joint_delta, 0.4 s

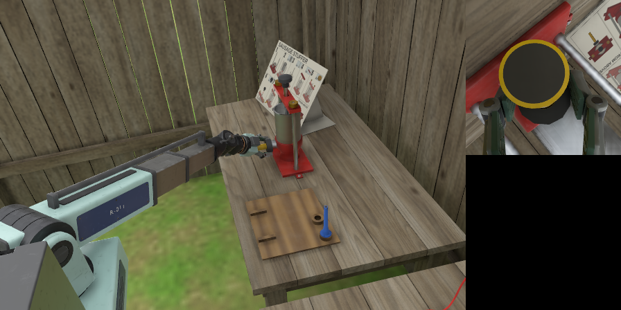R joints 40 73 127 127 -44 -22 101, 672 -604 66, 45 -72 -53, 77 0 64, 52. Torso joints 656. Base. Camera -569 -367 936, 82 -7 -57, -17 -98 -13

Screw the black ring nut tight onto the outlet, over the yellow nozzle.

R462538524524508226271516 B500500500
